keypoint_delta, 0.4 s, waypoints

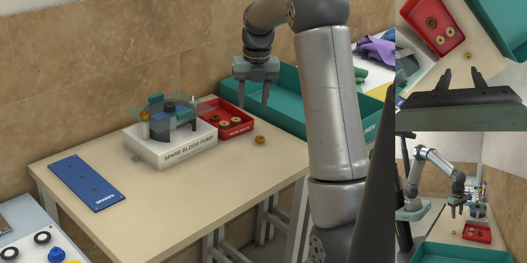R 150 582 1113, 0 100 0, 100 0 5, 48. Camera 710, 1 52 86, 100 -1 0

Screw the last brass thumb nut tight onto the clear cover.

R529563506507499473493500527
